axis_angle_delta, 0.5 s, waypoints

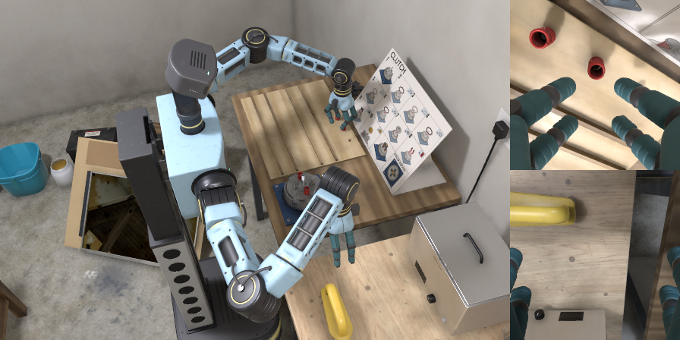R 340 -360 252, 0 0 -100, 0 100 0, 112, tips 19 -66 131, 19 66 131, -19 66 131, -19 -66 131. L 567 210 72, 0 0 -100, 53 -85 0, 30, tips 18 23 131, 19 -23 131, -19 -23 131, -19 23 131. Base. Camera 70 -996 1335, 9 64 -76, 97 -23 -8

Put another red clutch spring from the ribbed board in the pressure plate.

right position: 0.0 0.0 0.0; rotation: -0.62 -0.71 0.34 0.1; thumb: 0.0 0.0 0.0; index: 0.0 0.0 0.0; middle: 0.0 0.0 0.0; ring: 0.0 0.0 0.0
left position: 0.1 0.2 -2.3; rotation: 0.01 0.00 -1.00 9.6; gripper: 2.6; thumb: 0.0 -0.3 0.0; index: 0.0 0.3 0.0; middle: 0.0 0.3 0.0; ring: 0.0 -0.3 0.0
base: 0.0 0.0 0.0
